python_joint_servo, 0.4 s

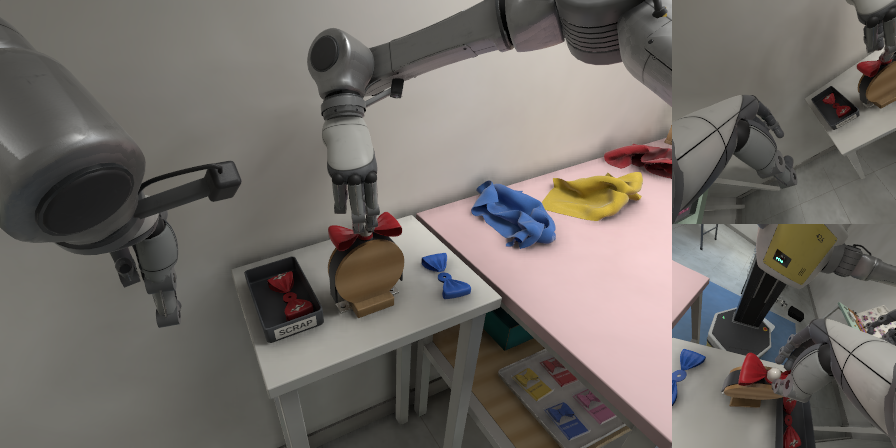R joints 110 42 -118 69 -21 90 54, 600 -97 176, 0 0 -100, -90 44 0, 24, tips 15 31 134, 26 71 135, 7 70 135, -11 44 71. L joints 101 82 -74 126 -97 75 -113, 506 187 237, 0 0 -100, -100 7 0, 19, tips 16 -26 122, 17 -75 123, 7 -47 80, -11 -43 71. Torso joints 575. Base. Camera 146 166 520, 75 -36 -56, -48 -88 -7
right.servo_j([1.913, 0.733, -2.056, 1.202, -0.366, 1.563, 0.942])
right.gripper.move(0.024)
right.move_thumb(0.015, 0.031, 0.134)
right.move_index(0.026, 0.071, 0.135)
right.move_middle(0.007, 0.070, 0.135)
right.move_ring(-0.011, 0.044, 0.071)
left.servo_j([1.767, 1.425, -1.287, 2.206, -1.693, 1.315, -1.968])
left.gripper.move(0.019)
left.move_thumb(0.016, -0.026, 0.122)
left.move_index(0.017, -0.075, 0.123)
left.move_middle(0.007, -0.047, 0.080)
left.move_ring(-0.011, -0.043, 0.071)
torso.move(0.575)
base.move(0.000, 0.000, 0.000)

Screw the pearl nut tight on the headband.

right.servo_j([1.959, 0.555, -2.034, 1.079, -0.701, 1.890, 0.228])
left.servo_j([1.768, 1.424, -1.287, 2.208, -1.694, 1.316, -1.966])
left.move_ring(-0.011, -0.044, 0.071)
